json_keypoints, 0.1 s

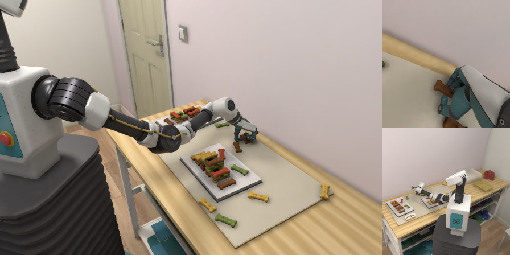R 542 -599 5, 0 -1 -100, 52 -86 1, 14, tips 18 26 106, 17 68 107, 6 43 74, -10 40 66, -21 39 60. Base. Camera -569 -729 734, 81 28 -51, 30 -95 -5
{"arm": {"points": [541.5, -597.6, 124.6, 532.6, -583.8, 4.5, 550.4, -613.3, 4.7], "thumb": [17.6, 25.9, 106.5], "index": [17.2, 67.5, 107.3], "middle": [6.4, 43.2, 74.2], "ring": [-9.7, 40.1, 65.9], "little": [-21.3, 39.1, 59.5]}, "base": [0.0, 0.0, 0.000]}

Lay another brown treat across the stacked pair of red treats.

{"arm": {"points": [541.4, -598.0, 122.9, 532.3, -583.8, 2.8, 550.4, -613.9, 3.0], "thumb": [16.6, 25.9, 106.5], "index": [17.1, 67.7, 107.6], "middle": [6.5, 43.1, 73.8], "ring": [-9.8, 40.1, 65.6], "little": [-21.0, 39.1, 59.5]}}
